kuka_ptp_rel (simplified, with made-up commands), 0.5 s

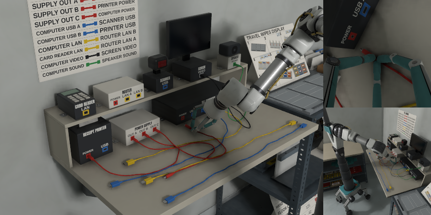R joints 67 77 -119 110 5 -49 -65, 524 -502 863, 57 -30 -77, -68 36 -64, 3, tips 0 -11 200, 5 4 200, -6 3 200. Torso joints 482. Base. Camera 107 860 1621, 35 -84 -42, -93 -38 -1

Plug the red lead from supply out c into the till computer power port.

PTP_REL {A1 1.03, A2 3.61, A3 1.02, A4 6.58, A5 1.19, A6 -3.51, A7 -2.89}
GRIP(3.7)
SET_index({index_x 2.1, index_y -3.5, index_z -0.6})
SET_middle({middle_x 0.6, middle_y -1.9, middle_z -1.2})
